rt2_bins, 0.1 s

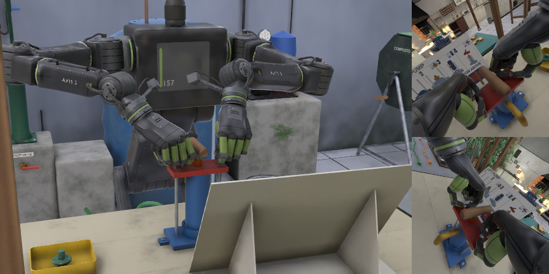R 528 -165 179, 2 19 -98, 80 59 13, 3, tips 16 34 105, 19 59 109, 7 44 70, -10 40 62, -21 39 56. L 534 -67 181, -2 -20 -98, -96 27 -4, 2, tips 18 -34 106, 18 -59 108, 6 -43 72, -10 -41 64, -21 -40 58. Base. Camera 1591 -519 612, -89 35 -30, 36 93 1

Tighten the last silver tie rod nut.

0 128 128 128 128 133 102 255 128 128 128 128 128 128 128 128 127 128 128 127 128 128 128 128 128 128 128 123 102 255 128 128 128 128 128 128 128 128 128 128 128 127 128 128 127 128 128 128
